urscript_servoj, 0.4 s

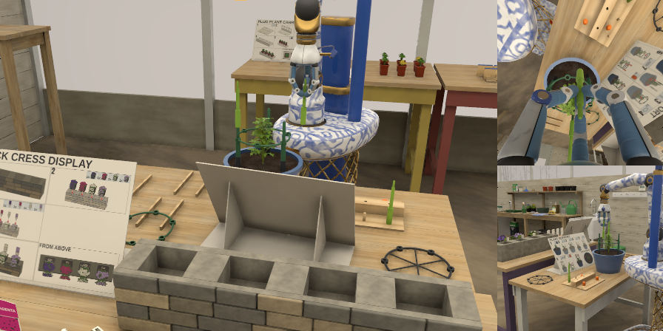R joints -3 1 24 103 0 75 9, 390 165 383, 1 1 -100, 95 30 1, 4, tips 0 -11 146, 10 6 146, -7 4 146. Torso joints 484. Base. Camera 1725 886 769, -76 -53 -39, -57 82 0
servoj([-0.0566, 0.0213, 0.4108, 1.8022, -0.0054, 1.3079, 0.1643])
rq_move(248)
set_thumb([0.000, -0.011, 0.146])
set_index([0.010, 0.006, 0.146])
set_middle([-0.007, 0.004, 0.146])
set_torso([0.484])
set_base([0.000, 0.000, 0.0000])

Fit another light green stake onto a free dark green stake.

servoj([0.0608, -0.0792, 0.2769, 1.7552, 0.0162, 1.4631, -0.0679])
rq_move(255)
set_thumb([0.000, 0.001, 0.139])
set_index([-0.005, -0.003, 0.137])
set_middle([0.007, -0.004, 0.137])
set_base([0.000, 0.000, 0.0001])
